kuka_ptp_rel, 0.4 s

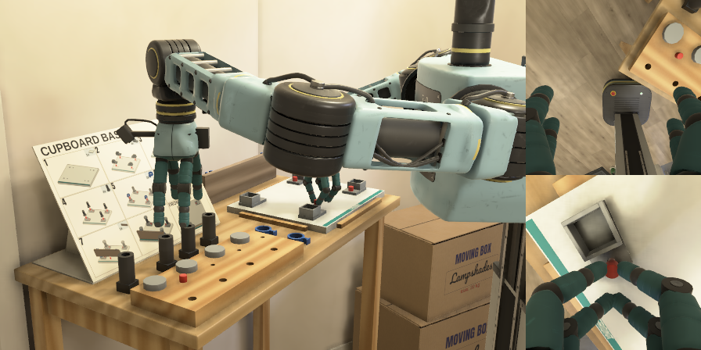R joints 79 116 -101 120 -96 69 -121, 263 -502 24, 0 0 -100, 57 -82 0, 7, tips 19 -13 130, 19 11 130, -19 4 130, -19 -5 130. L joints 97 31 -85 85 -84 99 -35, 513 122 208, 0 0 -100, 0 -100 0, 112, tips 19 66 131, 19 -66 131, -19 -66 131, -19 66 131. Torso joints 737. Base. Camera 334 1030 512, 5 -96 -27, -100 -5 0

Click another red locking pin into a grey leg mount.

R: PTP_REL {A1 1.65, A2 -0.76, A3 -2.84, A4 -0.92, A5 -1.12, A6 -0.89, A7 0.08}
R: GRIP(0.0)
L: PTP_REL {A1 -0.07, A2 -0.18, A3 -0.07, A4 -0.19, A5 -0.07, A6 -0.06, A7 -0.03}
